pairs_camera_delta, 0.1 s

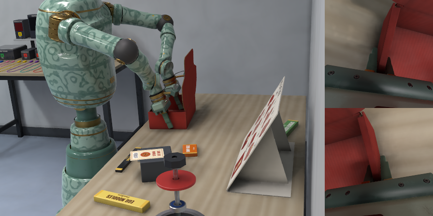R 36 73 1902, 40 89 22, -24 33 -92, 9. L 90 -8 2133, 39 89 22, -22 32 -92, 9. Base. Camera 686, -7 -95 -31

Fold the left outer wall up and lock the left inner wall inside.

R: position x=+3 y=+11 z=+1 rotation rx=-0.4 ry=+1.2 rz=-2.0 grip=-2 | L: position x=+3 y=+4 z=-2 rotation rx=-0.5 ry=+0.3 rz=-2.5 grip=-2
